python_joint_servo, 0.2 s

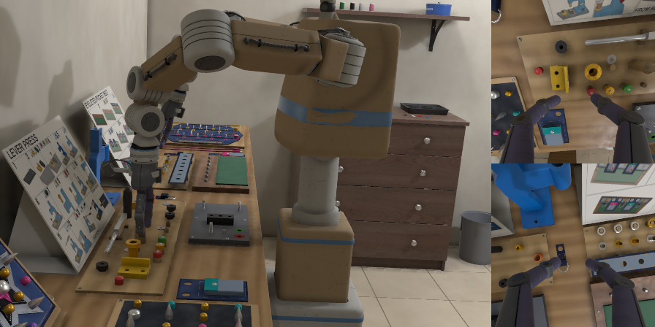R joints 100 40 -112 105 -66 -12 -106, 451 -291 148, 28 -2 -96, -19 -98 -4, 38, tips 0 -28 145, 0 27 146. L joints 101 31 -127 92 -58 8 -122, 412 288 96, -1 -1 -100, -5 -100 1, 47, tips 0 36 146, 0 -27 146. Torso joints 603. Base. Camera 237 1543 562, -3 -97 -24, -100 1 5
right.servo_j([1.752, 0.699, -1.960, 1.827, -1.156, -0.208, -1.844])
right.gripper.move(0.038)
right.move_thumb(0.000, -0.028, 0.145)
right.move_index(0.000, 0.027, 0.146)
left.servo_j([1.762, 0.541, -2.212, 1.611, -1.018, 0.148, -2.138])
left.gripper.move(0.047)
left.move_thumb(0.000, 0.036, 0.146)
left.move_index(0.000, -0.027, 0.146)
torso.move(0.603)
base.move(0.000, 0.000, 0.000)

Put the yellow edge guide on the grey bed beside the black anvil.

right.servo_j([1.760, 0.700, -1.957, 1.832, -1.164, -0.201, -1.840])
right.move_index(0.000, 0.028, 0.146)
left.servo_j([1.684, 0.575, -2.226, 1.497, -0.975, 0.127, -2.270])
left.move_thumb(0.000, 0.033, 0.145)
left.move_index(0.000, -0.033, 0.147)
torso.move(0.600)
